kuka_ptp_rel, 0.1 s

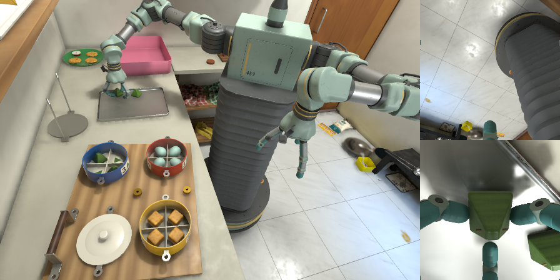R joints 80 122 -114 97 -107 67 5, 65 -674 20, 0 0 -100, -65 76 0, 47, tips 0 -30 133, 24 16 133, -30 18 136. L joints 101 32 -89 112 -116 114 -47, 438 113 238, 0 0 -100, 0 -100 0, 142, tips 0 82 147, 71 -41 147, -71 -41 147. Torso joints 366. Base. Camera 976 -52 732, -72 -10 -69, -23 97 10

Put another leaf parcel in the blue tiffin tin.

R: PTP_REL {A1 -2.40, A2 0.94, A3 4.00, A4 1.14, A5 0.59, A6 2.36, A7 -1.29}
R: GRIP(31.7)
